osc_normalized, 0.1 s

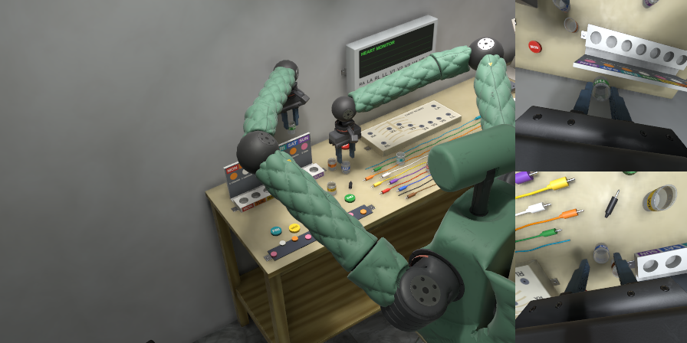R 683 -240 71, 0 0 -100, 26 96 0, 45. L 856 -143 203, 0 0 -100, 27 96 0, 31. Base. Camera -366 1003 1279, 63 -49 -61, -68 -72 -12

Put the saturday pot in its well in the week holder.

[-0.002, 0.005, -0.007, 0.000, 0.000, 0.000, 0.18, -0.045, 0.130, 0.003, 0.000, 0.000, 0.000, 0.52, 0.000, 0.000, 0.000]
